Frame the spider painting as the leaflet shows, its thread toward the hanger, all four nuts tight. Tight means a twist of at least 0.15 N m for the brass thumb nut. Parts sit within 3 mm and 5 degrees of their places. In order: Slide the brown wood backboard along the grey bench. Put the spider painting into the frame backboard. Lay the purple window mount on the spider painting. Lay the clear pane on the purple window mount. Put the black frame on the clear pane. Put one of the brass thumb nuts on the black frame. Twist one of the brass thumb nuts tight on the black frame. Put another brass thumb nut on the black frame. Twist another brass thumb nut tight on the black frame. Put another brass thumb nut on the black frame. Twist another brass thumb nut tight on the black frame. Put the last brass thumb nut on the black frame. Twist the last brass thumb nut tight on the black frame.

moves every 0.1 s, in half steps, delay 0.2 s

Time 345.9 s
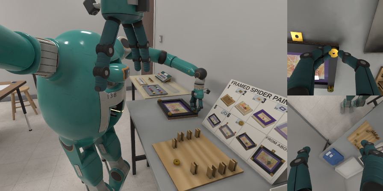C522 R491519326500600500542499591126t500425646i512574647m488574647e431495298 L583617480500600500515500401015t500515645i512483646m488482646e530541529

L498500501499552498500
L498500501501552497500
L498502501501552497500
L500500500500550500500
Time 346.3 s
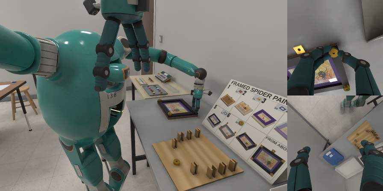C522 R491519326500600500542499591126t500425646i512574647m488574647e431495298 L582617480501600500476500403015t500515645i512483646m488482646e530540530

L500500500500550500500
L500500500500552500500
L498500501499552498500
L498500501499552498500
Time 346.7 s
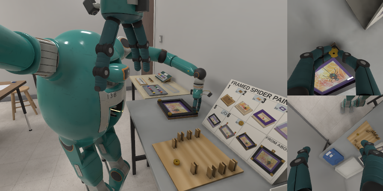C522 R491519326500600500542499591126t500425646i512574647m488574647e431495298 L582617480501600500442501419015t500515645i512483646m488482646e531539530

L498500501501552497500
L500500500502552499500
L501500502500552500500
L501500502499552498500
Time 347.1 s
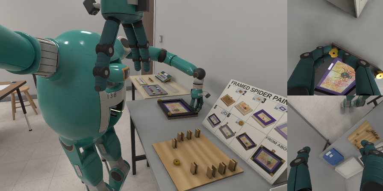C522 R491519326500600500542499591126t500425646i512574647m488574647e431495298 L582617480502600500415502447015t500515645i512483646m488482646e530538531

L499500503499552498500
L501500502500552500500
L500500500500544500500
L500500500501530497500
